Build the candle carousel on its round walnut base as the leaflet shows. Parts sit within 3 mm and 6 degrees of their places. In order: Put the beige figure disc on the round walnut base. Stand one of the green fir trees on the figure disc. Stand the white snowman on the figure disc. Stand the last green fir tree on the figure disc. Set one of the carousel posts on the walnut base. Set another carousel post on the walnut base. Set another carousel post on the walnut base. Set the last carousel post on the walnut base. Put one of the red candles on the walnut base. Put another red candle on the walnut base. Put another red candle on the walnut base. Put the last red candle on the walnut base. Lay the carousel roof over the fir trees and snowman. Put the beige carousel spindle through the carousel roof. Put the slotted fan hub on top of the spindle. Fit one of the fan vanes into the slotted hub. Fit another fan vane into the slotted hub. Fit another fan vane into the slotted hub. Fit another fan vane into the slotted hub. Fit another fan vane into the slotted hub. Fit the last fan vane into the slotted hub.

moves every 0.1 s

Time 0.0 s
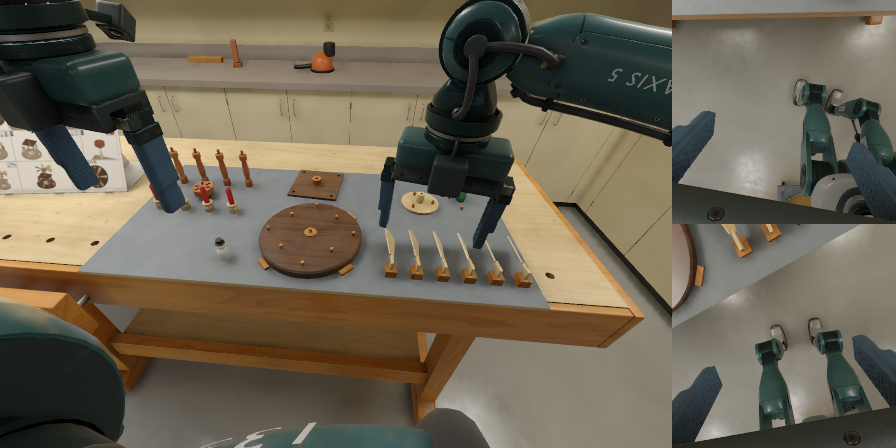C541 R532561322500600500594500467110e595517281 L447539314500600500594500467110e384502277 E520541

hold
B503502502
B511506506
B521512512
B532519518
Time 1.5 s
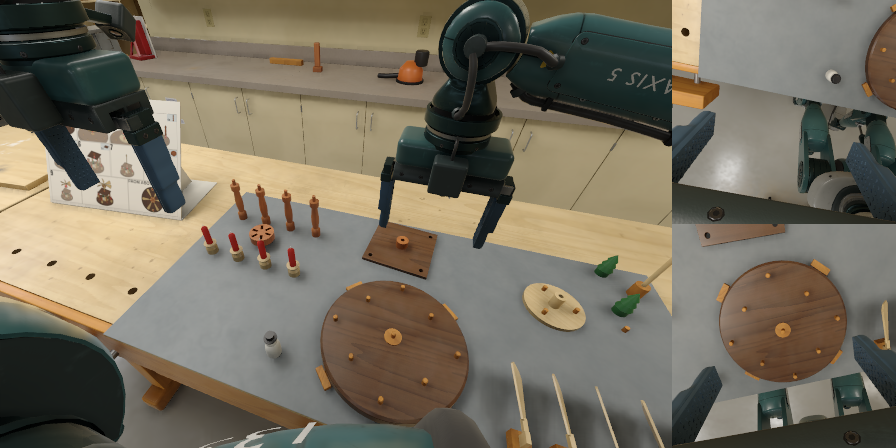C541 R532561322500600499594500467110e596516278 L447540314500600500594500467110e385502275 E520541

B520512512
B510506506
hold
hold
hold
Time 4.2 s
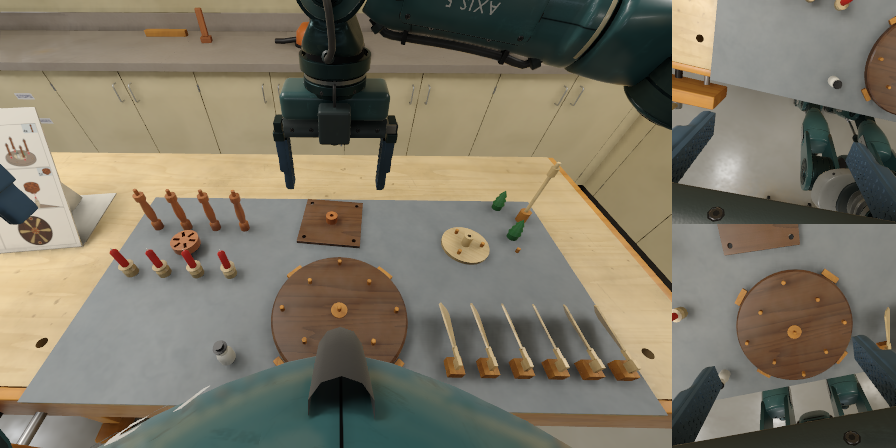C547 R500559329500600500600500500110e573514311 L423537293500600500600500500110e375500237 E500547

hold
hold
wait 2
R501494500
R503489501500500500460
R510492504500500500460
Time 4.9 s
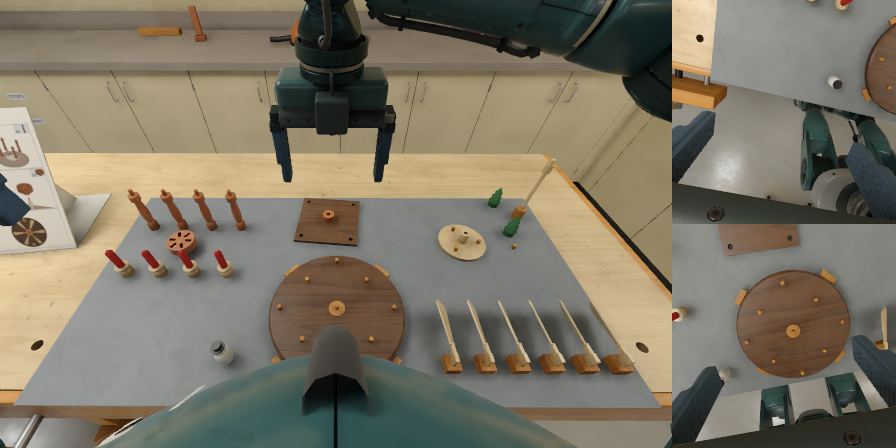C547 R501556329500600500600500501104e573513311 L422537292500600500600500500110e375500236 E500547

R518500507500500500460
R528513511500500500460
R535524513500500500460
R540530515500500500460
R542530515500500500465
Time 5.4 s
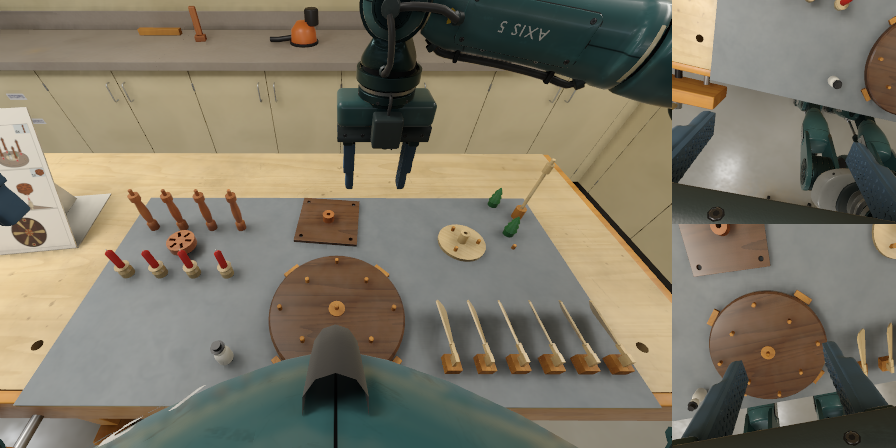C547 R518566335500600500600500501059e586519309 L422537292500600500600500500110e375500236 E500547

R542531515
R542531516
R542531516
R542531516
R543531516
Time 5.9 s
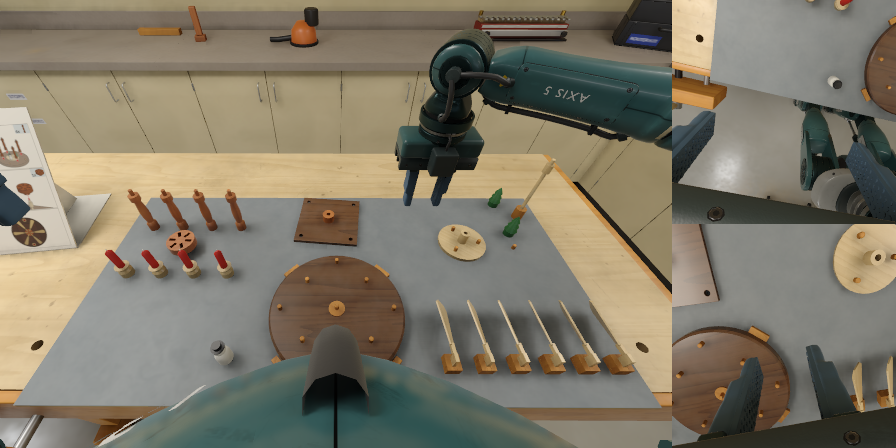C547 R540582344500600500600500501038e601529302 L422537292500600500600500500110e375500236 E500547

R543531516e521512486
R542531516e518511487
R542531515e516511488
R543532515
R542531516
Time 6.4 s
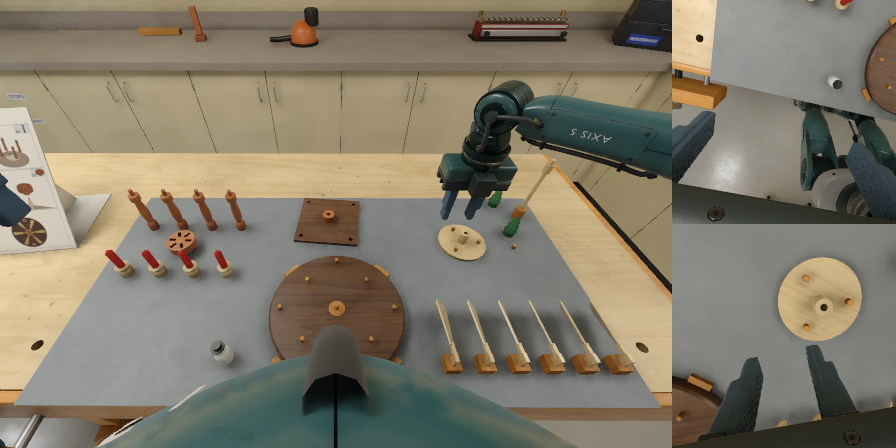C547 R563599353500600500600500501038e611536296 L422537292500600500600500500110e375500236 E500547

R535530514
R528529510
R516523506
R507517503
R501509501
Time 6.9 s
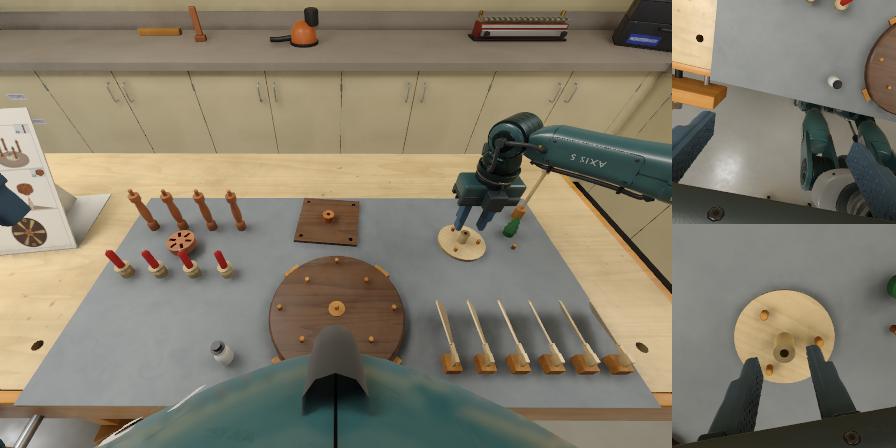C547 R573612357500600500600500501038e612541294 L422537292500600500600500500110e375500236 E500547

hold
hold
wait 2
R500503500500501500500
R500507499
R499513499
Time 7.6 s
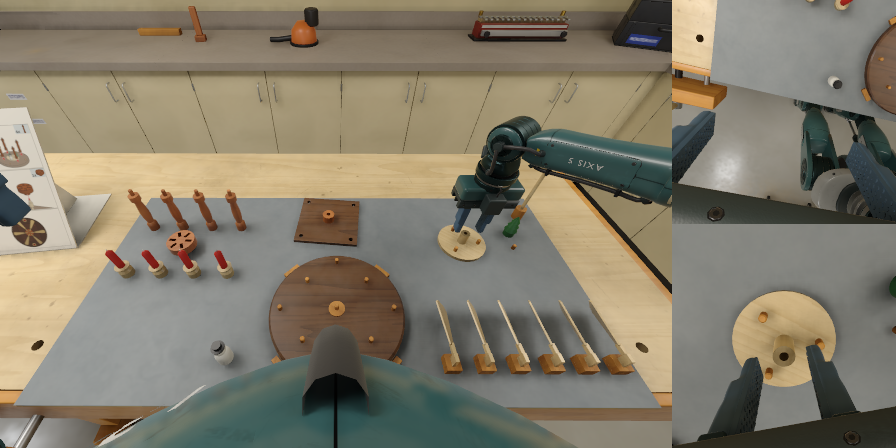C547 R573613357500600500600500500038e612542294 L422537292500600500600500500110e375500236 E500547

R499516500
R500514500
R500510500
hold
hold
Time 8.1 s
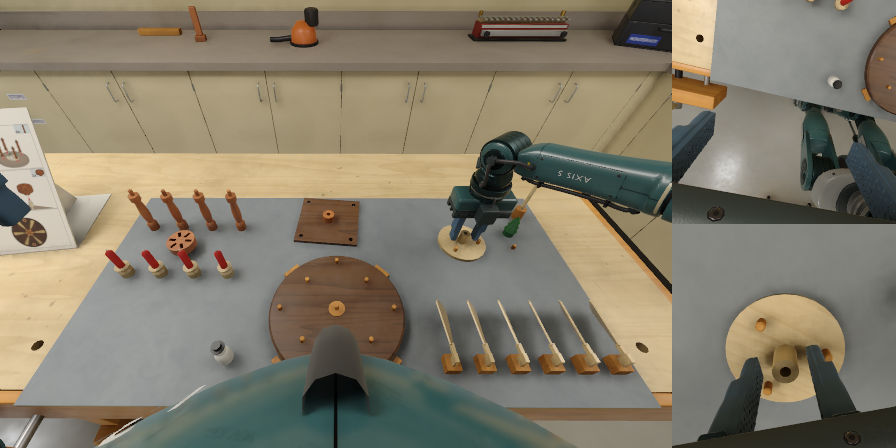C547 R573619356500600500600500500038e611545294 L422537292500600500600500500110e375500236 E500547

R501500500500500500462
hold
hold
hold
hold
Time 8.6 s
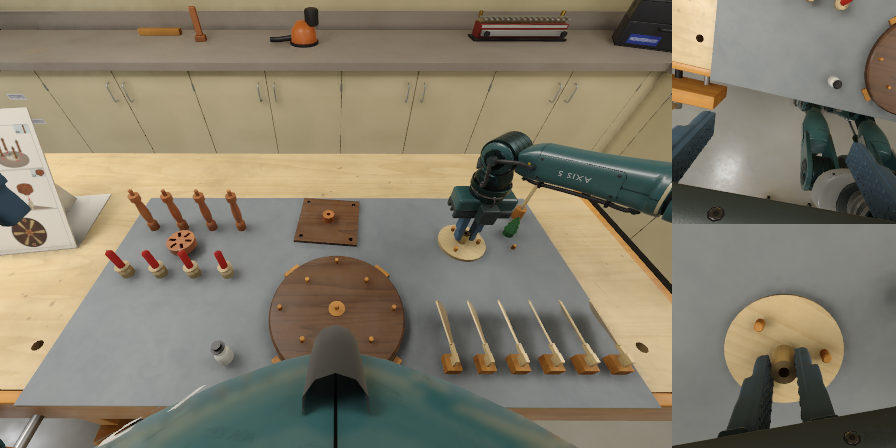C547 R573619356500600500600500500019e611545294 L422537292500600500600500500110e375500236 E500547

hold
R500499500
R500494500
R499487500
R496479498500499500500
R491476495500498500500
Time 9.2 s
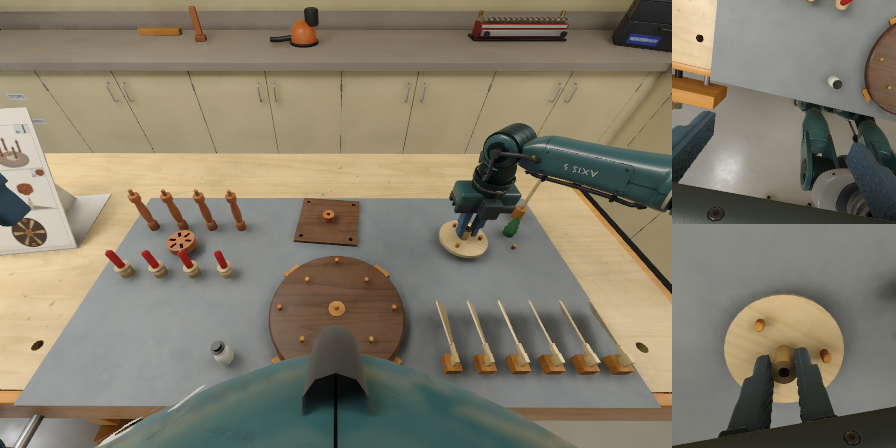C547 R572614356500600500600500500019e612543294 L422537292500600500600500500110e375500236 E500547

R480480488500495500500
R469488481500491500500
R461493476500489500500
R457495474499488500500e492494508
R454495473499487500500e488495511
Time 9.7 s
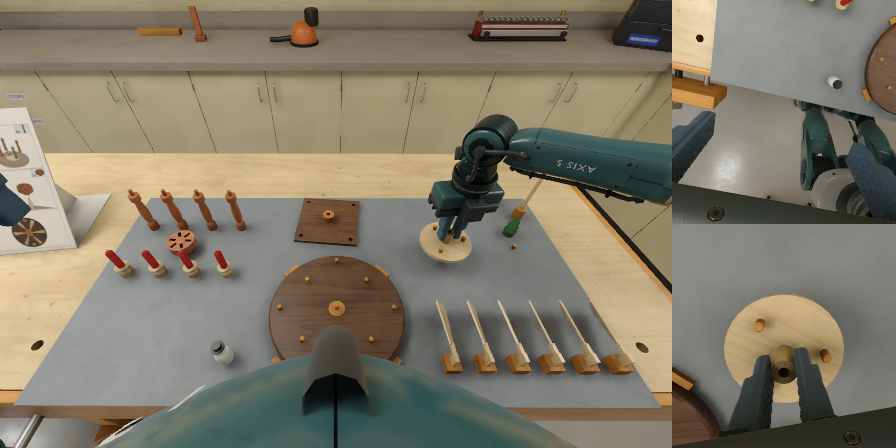C547 R556608346500600500599500516019e611540296 L422537292500600500600500500110e375500236 E500547

R455496473500487500500
R455496472500487500500
R455496472499488500500
R455495473499488501500
R455496473500487501500
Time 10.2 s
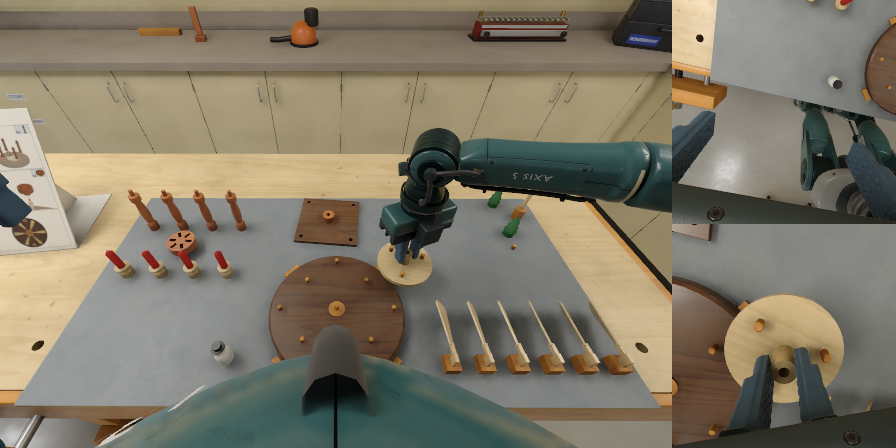C547 R532606331500600500592500539019e601540303 L422538292500600500600500500110e375500236 E500547

R454496473500487500500
R455496473500488500500
R456495473500488500500
R459496475500488501500
R467501480500490501500
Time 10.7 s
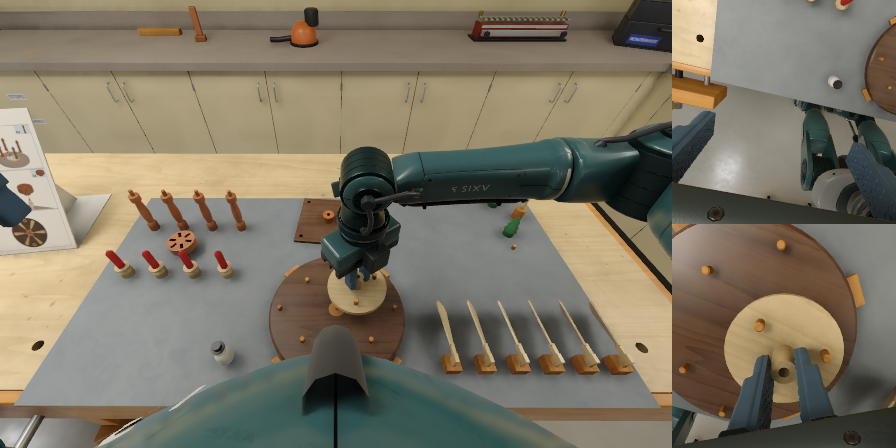C547 R509603317500600500581500559019e583541311 L422538292500600500600500500110e375500236 E500547

R476507486499493500500
R487511492
R495512497500499500500
R499508499
hold
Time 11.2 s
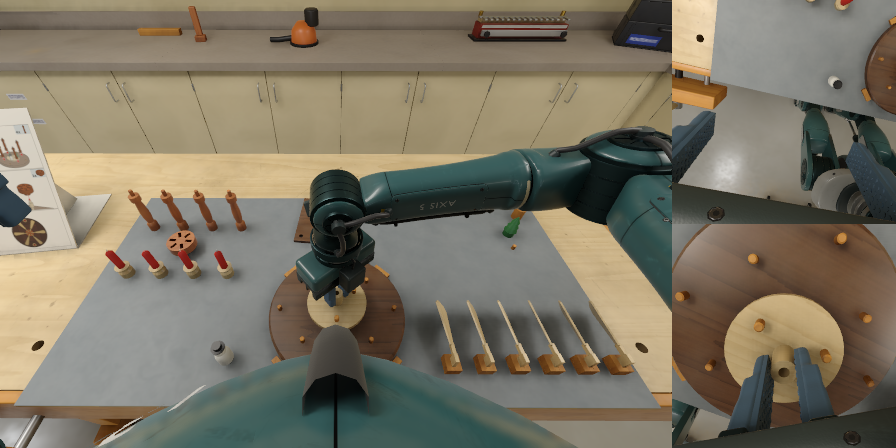C547 R502608313500600500577500564019e576544313 L422538292500600500600500500110e375500236 E500547

hold
R500503500
R501507501
R501510501
R500510500500500501500
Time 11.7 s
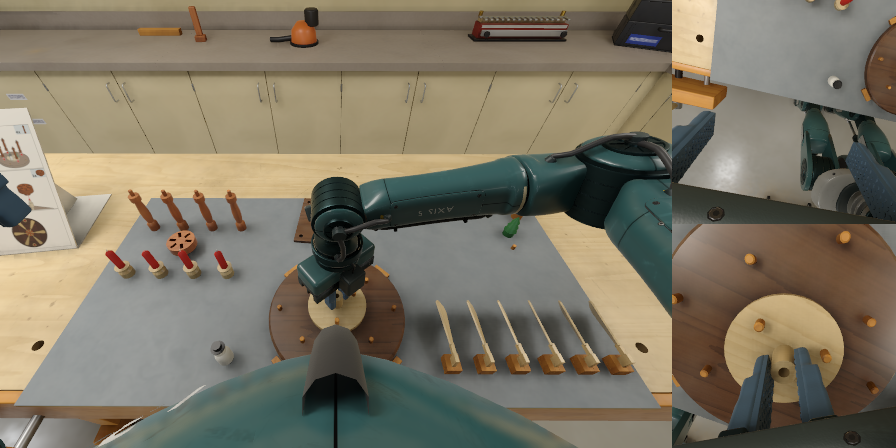C547 R502611313500600500577500564019e576545313 L422538292500600500600500500110e375500236 E500547

R500509500
R500507500
R500504500
hold
hold
R500502500500500500513
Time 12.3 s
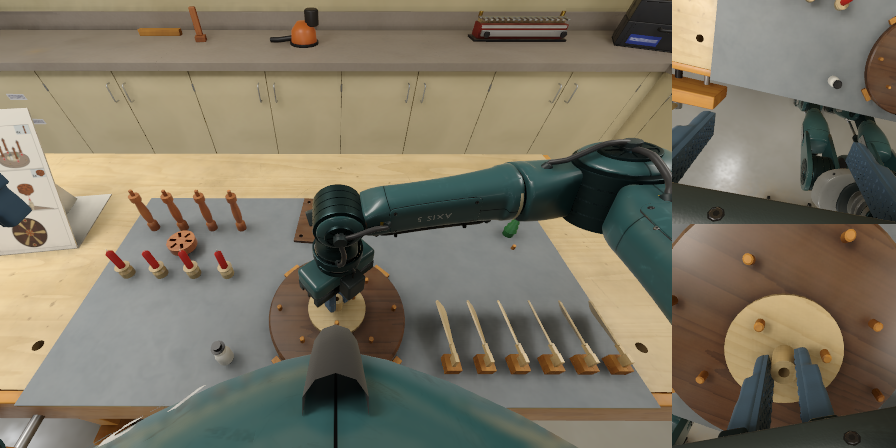C547 R502613313500600500577500564019e577546312 L422538292500600500600500500110e375500236 E500547

hold
hold
hold
R500496500
R500490500
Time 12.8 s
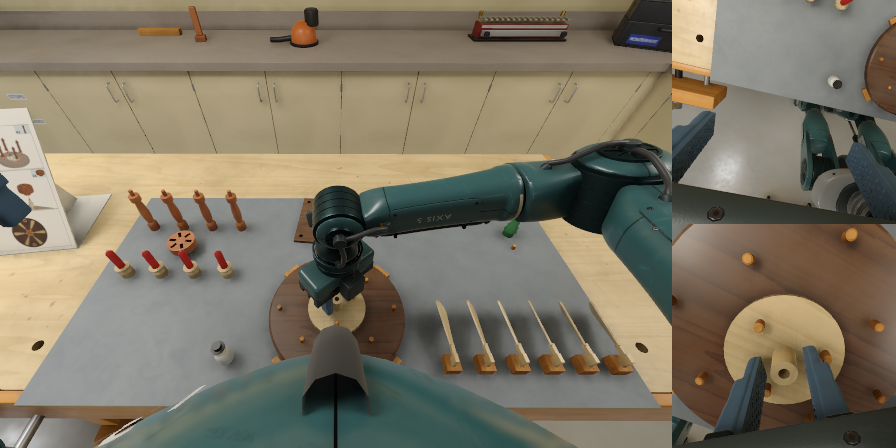C547 R502613313500600500577500564032e576546312 L422538292500600500600500500110e375500236 E500547

R502481501500501500514e502487501
R504474502500503500500e505482501
R513475507500506500500
R527484513500508500500
R539493519500509500500
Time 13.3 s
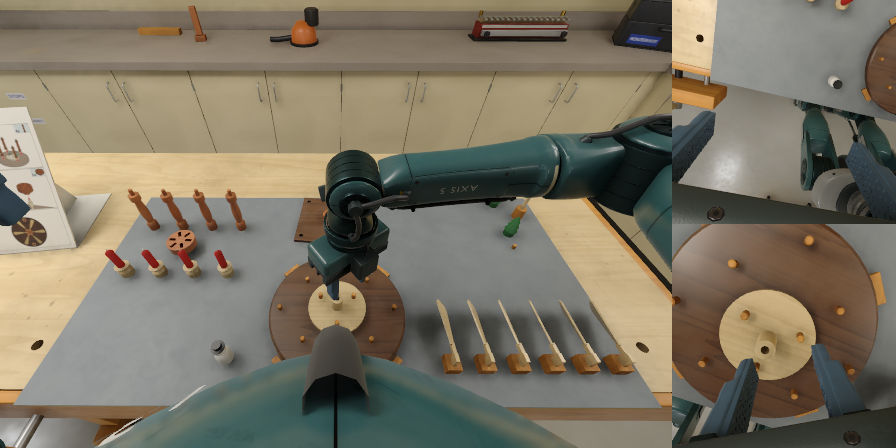C547 R508602316500600500582500558046e583539311 L422537292500600500600500500110e376500236 E500547

R546498522499510500500
R549499524499511500500
R551500526500512499500
R550500525500512499500
R550500525500512500500
